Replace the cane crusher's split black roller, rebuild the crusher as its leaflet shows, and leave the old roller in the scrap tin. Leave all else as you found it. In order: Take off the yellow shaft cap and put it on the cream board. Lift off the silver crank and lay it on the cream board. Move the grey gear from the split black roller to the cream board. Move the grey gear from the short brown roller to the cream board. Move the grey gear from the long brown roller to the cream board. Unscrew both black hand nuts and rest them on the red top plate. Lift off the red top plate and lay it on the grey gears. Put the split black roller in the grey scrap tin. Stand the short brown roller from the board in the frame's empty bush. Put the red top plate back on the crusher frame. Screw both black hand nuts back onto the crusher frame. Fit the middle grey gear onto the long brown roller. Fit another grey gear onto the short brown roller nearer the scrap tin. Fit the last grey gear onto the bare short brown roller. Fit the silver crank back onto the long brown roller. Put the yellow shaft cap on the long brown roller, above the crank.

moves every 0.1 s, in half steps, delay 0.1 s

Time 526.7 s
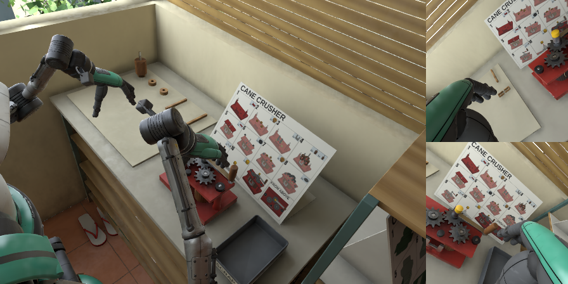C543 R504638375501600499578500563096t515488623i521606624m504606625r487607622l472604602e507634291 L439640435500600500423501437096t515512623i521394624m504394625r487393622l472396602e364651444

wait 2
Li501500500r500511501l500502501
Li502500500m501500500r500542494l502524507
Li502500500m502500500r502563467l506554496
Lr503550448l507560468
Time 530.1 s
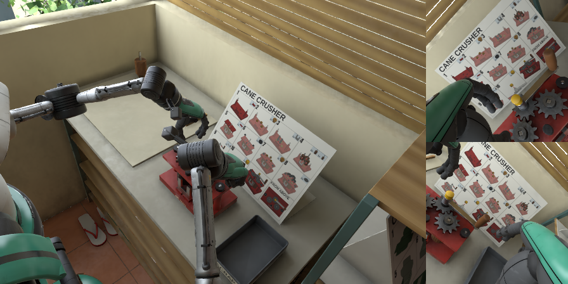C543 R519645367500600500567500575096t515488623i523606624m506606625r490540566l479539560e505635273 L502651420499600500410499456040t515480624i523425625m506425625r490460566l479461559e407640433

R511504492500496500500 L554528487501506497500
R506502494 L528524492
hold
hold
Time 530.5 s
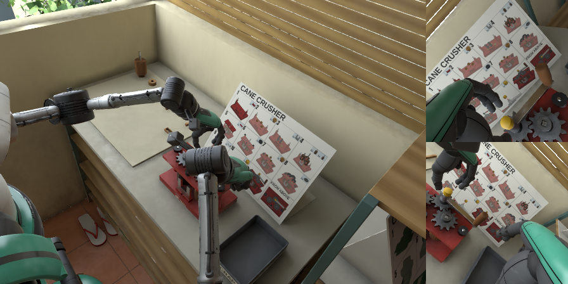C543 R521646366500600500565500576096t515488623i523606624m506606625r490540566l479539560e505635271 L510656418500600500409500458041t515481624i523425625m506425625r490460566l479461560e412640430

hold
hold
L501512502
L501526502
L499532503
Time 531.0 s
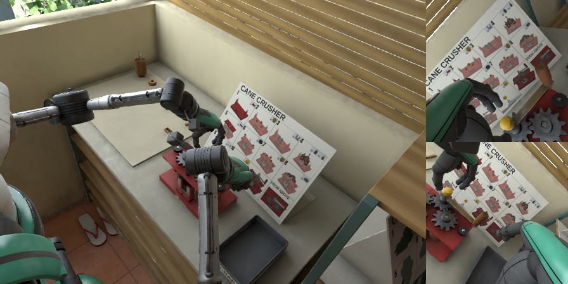C543 R521646366500600500565500576096t515488623i523606624m506606625r490540566l479539560e505635271 L510656418500600500409500458041t515481624i523425625m506425625r490460566l478461560e411641430

L499528503
L499518503
hold
hold
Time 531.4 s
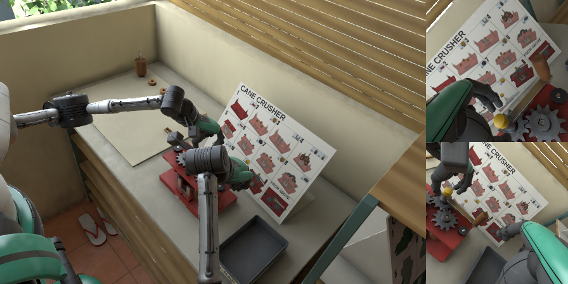C543 R521646366500600500565500576096t515488623i523606624m506606625r490540566l479539560e505635271 L510662418500600500409500458041t515481624i523425625m506425625r490460566l478461560e410644430

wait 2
Lt500497500i500502500m500502500
Lt500495500i500504500m500504500
Lt500495500m500504500
Lt500496500i500504500m500504500
Lt500496500i500504500m500504500
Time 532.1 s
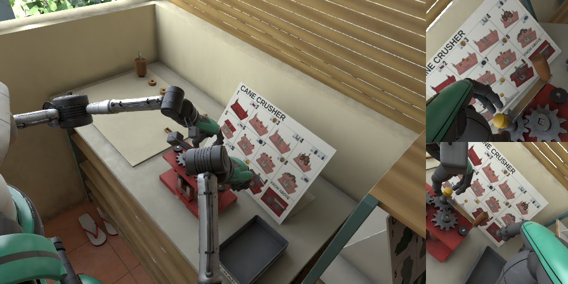C543 R521646366500600500565500576096t515488623i523606624m506606625r490540566l479539560e505635271 L510662419500600500409500458034t515477624i523428625m506428625r490460566l478461560e410644430

Li500504500m500504500
Lt500496500i500504500m500504500
Lt500496500i500504500m500504500
Lt500496500i500504500m500504500
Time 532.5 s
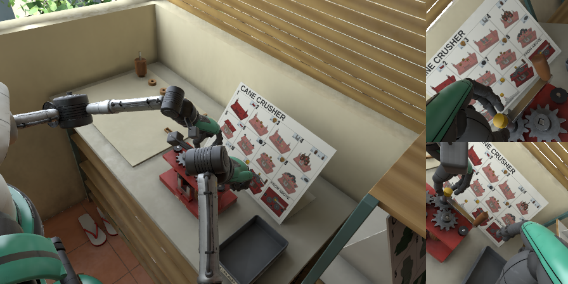C543 R521646366500600500565500576096t515488623i523606624m506606625r490540566l479539560e505635271 L510662419500600500409500458025t515473624i523433625m506433625r490460566l478461560e410644430

Lt500496500i500504500m501504500
Lt500496500i500504500m501504500
Lt500498500i500504500m500499500
Lt500499500i501500500m500501500
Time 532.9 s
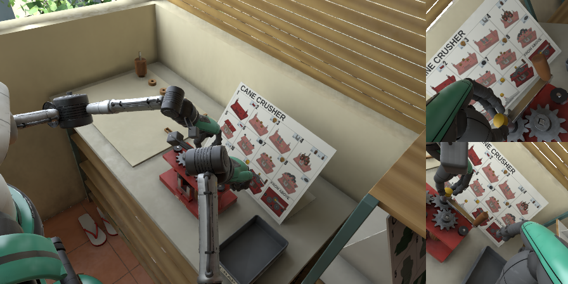C543 R521646366500600500565500576096t515488623i523606624m506606625r490540566l479539560e505635271 L510662419500600500409500458017t515469625i524438626m506436625r490460566l478461560e410644430

Lt501486495i499505498m499507497r500500499l500500499
L500498500t502475491i498511496m499513495r500500497l501500497
L500488500t502477492
L500476500t502476490i498512496m500513494r500500497l501499497
L500460500500500500500t503473488i498513495m500515493r500500497l501500498
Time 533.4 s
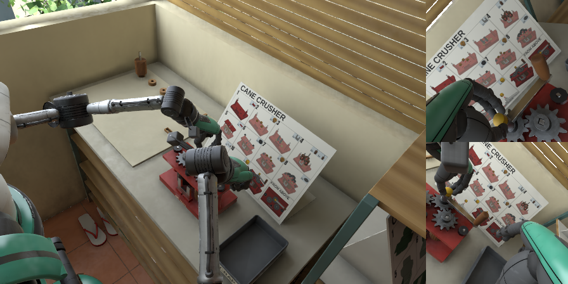C543 R521646366500600500565500576096t515488623i523606624m506606625r490540566l479539560e505635271 L510662419500600500409500458013t516466624i524439625m506437625r490460563l479461557e410644430

L500452500t503470486i498515494m500517492r500500497l500500498
R497498499 L497466499t503468484i497516493m499519491r500500497l500500498
Lt501476489i497512495m499515493r500500497l500500498
L500500500t501479491i497510496m499513494l500499498
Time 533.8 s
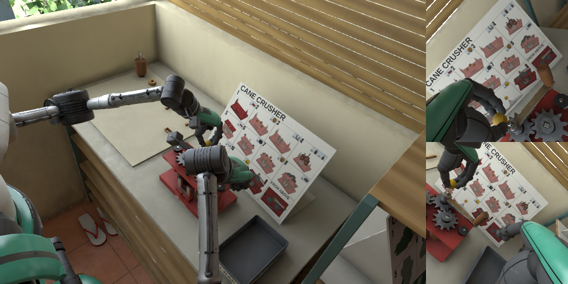C543 R520646366500600500565500576096t515488623i523606624m506606625r490540566l479539560e505635271 L510655418500600500409500458010t516464623i524440624m506438625r491460560l479460554e412640429

Lr500499498l500499498
hold
L492502506500498500500t500481493i499509497m500511495r499499499l500499499
L480508522500496500500t500483494i499508497r499499499l500499499
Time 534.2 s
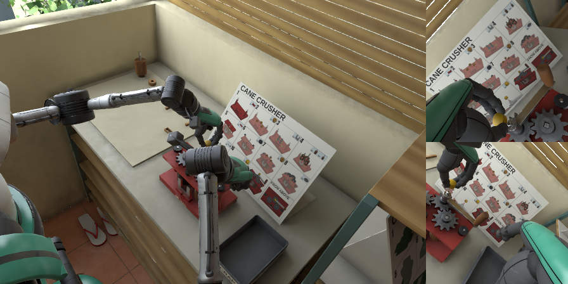C543 R521646366500600500565500576096t515488623i523606624m506606625r490540566l479539560e505635272 L510655419500600500409500458012t516466623i523440625m506438625r491459557l479459552e412640429

L463518545500494500500t500485495i499507498m500510496
L446526565500492500500t500485495i499506498m499509496r500499499
L437532577500490500500t499486496i499505499m499508497r500498499
L432532581498490501500t499487496
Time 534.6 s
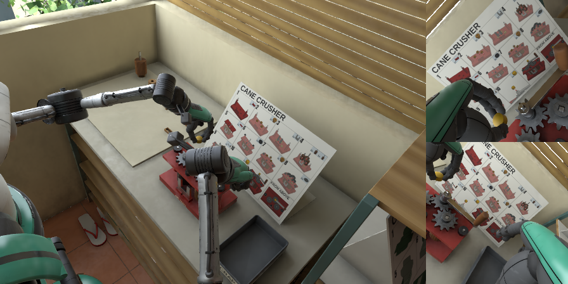C543 R521646366500600500565500576096t515488623i523606624m506606625r490540566l479539560e505635272 L500660431500600500412500453013t516467624i524440625m506438625r490458556l478458551e401645436

L433534583498488501500
L432534584500488500500i499504498
L432534584501488502500t500488496
L431532582501490502500e425504522
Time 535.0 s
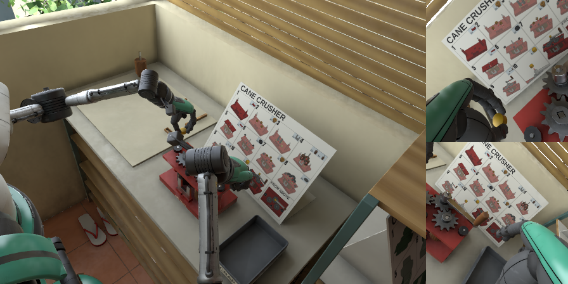C543 R521646366500600500565500576096t515488623i523606624m506606625r490540566l479539560e505635272 L488666445500600500415500447013t515467624i524440625m506438625r490457556l478458551e390648440

L432532581500490500500i499504499e426500519
L432532581500488500500m500507497
L432534584498488501500
L432534584498488501500
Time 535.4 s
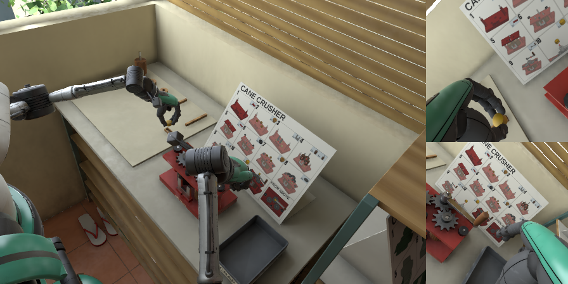C543 R521646366500600500565500576096t515488623i523606624m506606625r490540566l479539560e505635272 L475672462500600500420500440013t515467624i523440625m506437625r490457556l478458551e375649444

L432534584500488500500
L433534583501488502500m500508496
L433532583501488502500m500508497
L433532583500490500500
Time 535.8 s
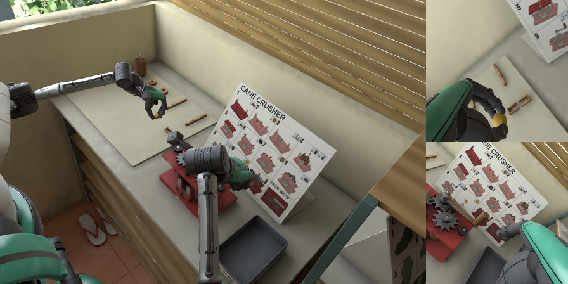C543 R521646366500600500565500576096t515488623i523606624m506606625r490540566l479539560e505635272 L459680481499600500425499433013t515467624i523440625m506437625r490457556l478458551e360649444

L431532582502488499500
L432534584502488499500t500486495i499506498m500509496e461488498
L432534584500488500500t500484495i499507498m500510496
L432532584500488500500t500486495i499506498m500509496
